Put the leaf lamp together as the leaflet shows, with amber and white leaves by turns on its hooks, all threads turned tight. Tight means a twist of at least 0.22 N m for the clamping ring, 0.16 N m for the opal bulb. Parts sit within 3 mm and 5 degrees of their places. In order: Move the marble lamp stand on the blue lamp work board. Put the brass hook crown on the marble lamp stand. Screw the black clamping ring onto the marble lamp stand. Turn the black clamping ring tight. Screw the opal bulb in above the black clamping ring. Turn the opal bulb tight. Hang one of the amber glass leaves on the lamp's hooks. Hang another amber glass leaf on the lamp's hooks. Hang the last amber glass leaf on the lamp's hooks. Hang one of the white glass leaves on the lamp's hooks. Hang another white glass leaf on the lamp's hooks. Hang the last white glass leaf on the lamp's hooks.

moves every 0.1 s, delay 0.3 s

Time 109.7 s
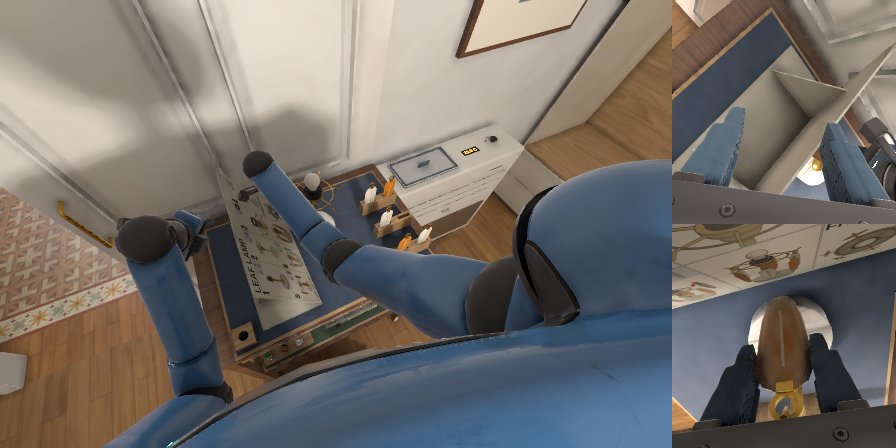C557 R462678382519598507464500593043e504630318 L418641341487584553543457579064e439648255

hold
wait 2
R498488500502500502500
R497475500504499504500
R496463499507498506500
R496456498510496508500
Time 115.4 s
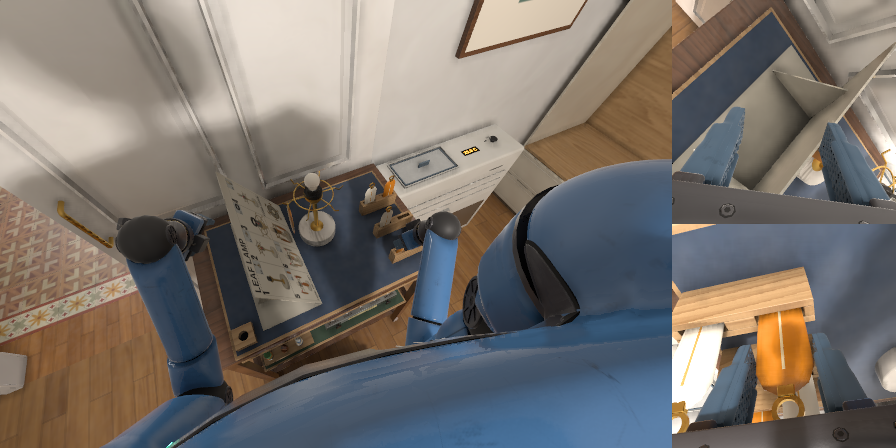C557 R552690364484593534409500458044e542652268 L418641341487584553543457579064e439648255

R500487500500500500490
R499472500
R496460501500499499500
R489457502501497497500
R470470505503494493500
R450487509505490491500
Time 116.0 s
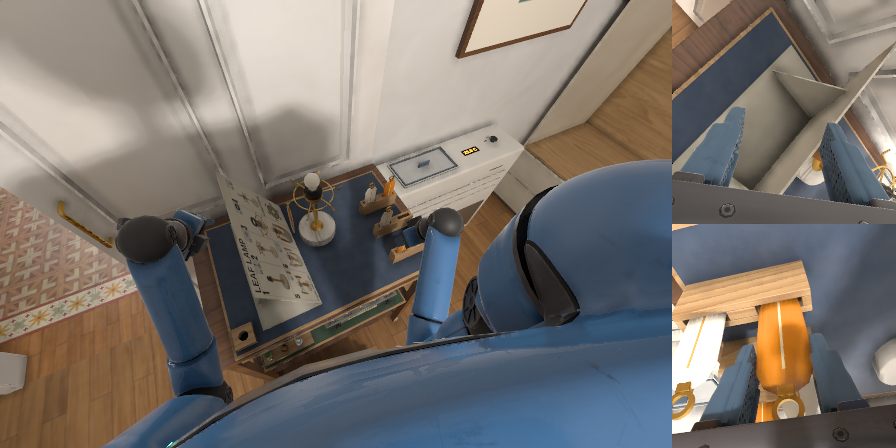C557 R552684364484593534409500459043e542652269 L418641341487584553543457579064e439648255

R440494510503488493500
R438494509501486498500
R438494508497482503500
R440495508494480507500
R449498510494482508500
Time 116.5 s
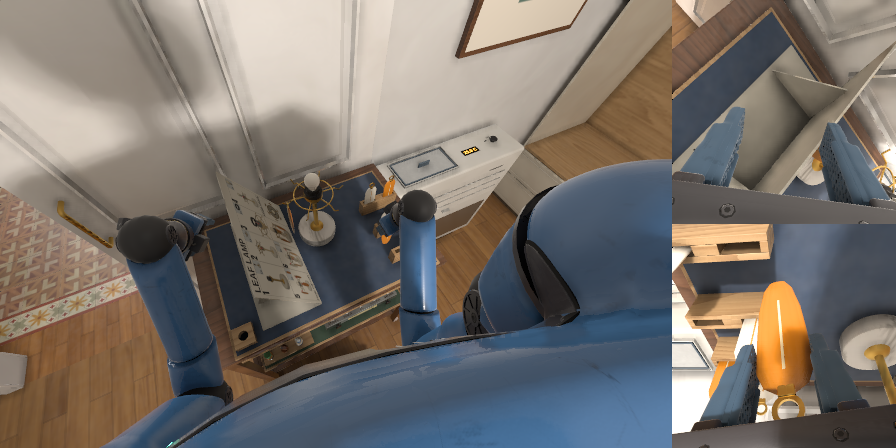C557 R533671367491592537416513447043e544652274 L418641341487584553543457579064e439648255

R460502511496487507500
R477502507498493505500
hold
hold
hold
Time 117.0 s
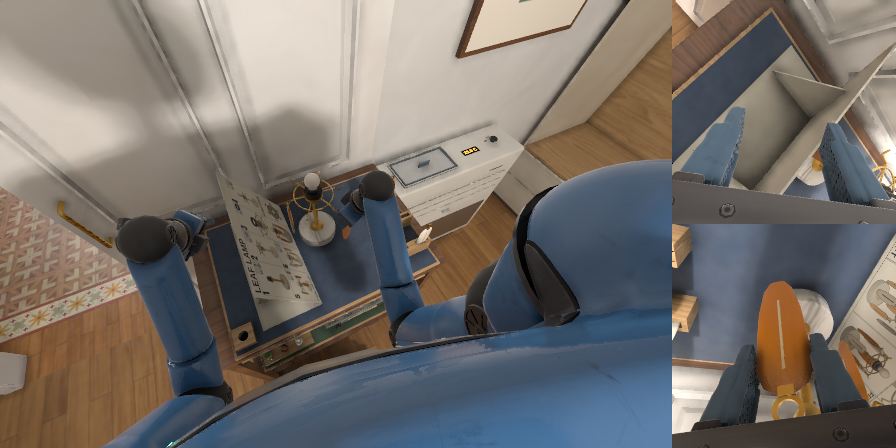C557 R504669371473593524435501424043e539651288 L418641341487584553543457579064e439648255

hold
hold
R496506504
R493511507
R492510506
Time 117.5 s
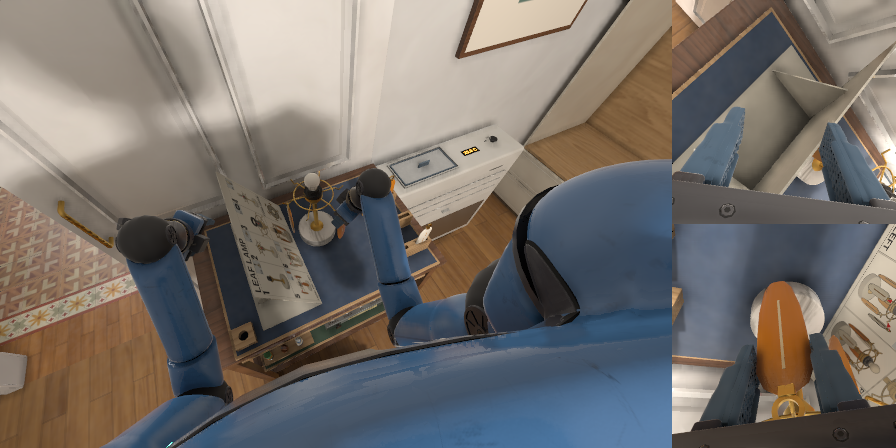C557 R502670372470593524437500422043e539651290 L418641341487584553543457579064e439648255

R493508505
R495507504
R495506504
R495506504
R496506503
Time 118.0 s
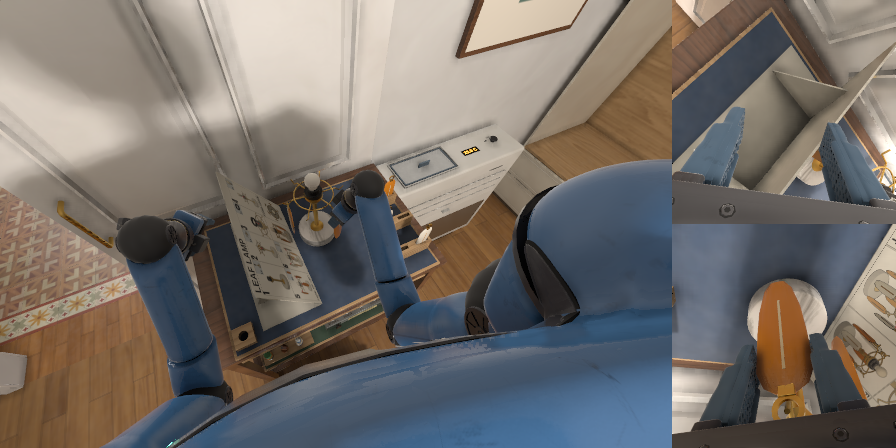C557 R499674375471593523437500422043e538650290 L418641341487584553543457579064e439648255

R498504501
R499501500
hold
hold
R500500500500500500517
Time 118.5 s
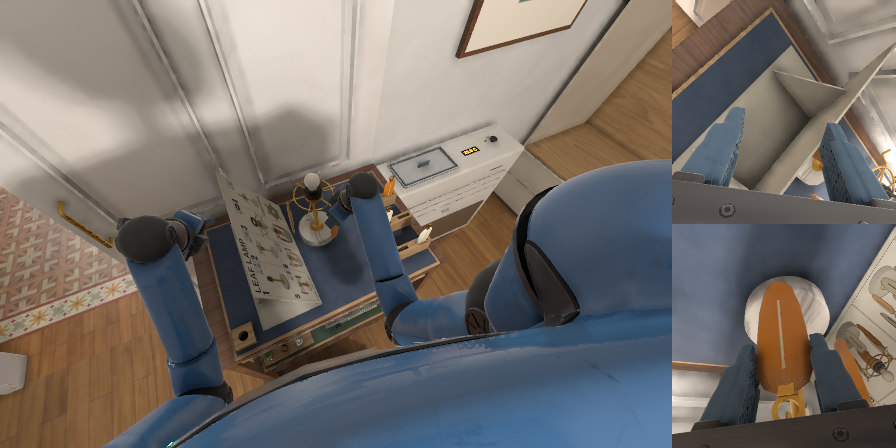C557 R497678377471593523437500422043e538650291 L418641341487584553543457579064e439648255

hold
hold
hold
hold
hold
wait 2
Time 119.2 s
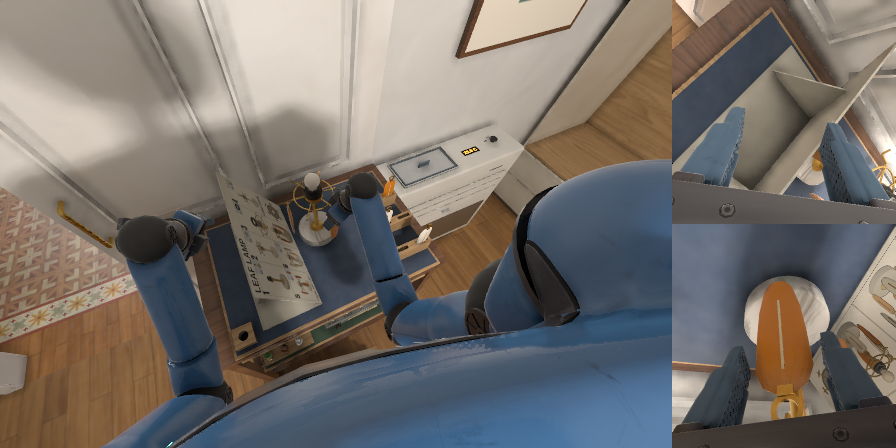C557 R497678377471593523437500422060e538650291 L418641341487584553543457579064e439648255

R502488498
R504475497
R509465494501498499500
R515464492502495496500
R531480499505493490500
R546499511508493485500
R547506528507501487500
